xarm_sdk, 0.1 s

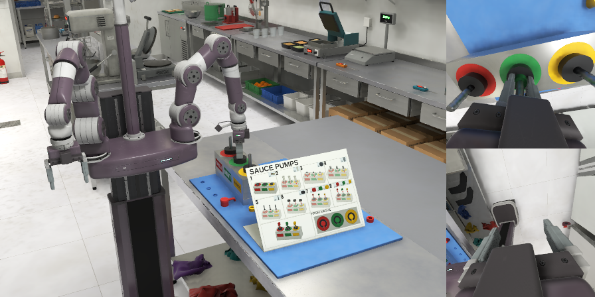R 359 -311 345, 0 0 -100, 0 -100 0, 94. L 37 434 169, -1 1 -100, 90 -43 -1, 26. Base. Camera 1901 -416 1023, -86 36 -37, 40 92 -4
right.set_servo_cartesian([358.9, -311.5, 345.2, 180.0, 0.1, 0.0])
right.set_gripper_position(850)
left.set_servo_cartesian([37.1, 433.7, 168.8, -179.3, -0.6, 64.5])
left.set_gripper_position(234)
base.move(0.0, 0.0, 0.0)

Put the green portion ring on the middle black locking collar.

right.set_servo_cartesian([358.9, -311.2, 345.3, 180.0, 0.1, 0.0])
left.set_servo_cartesian([37.2, 434.2, 168.2, -179.3, -0.6, 64.5])
left.set_gripper_position(387)
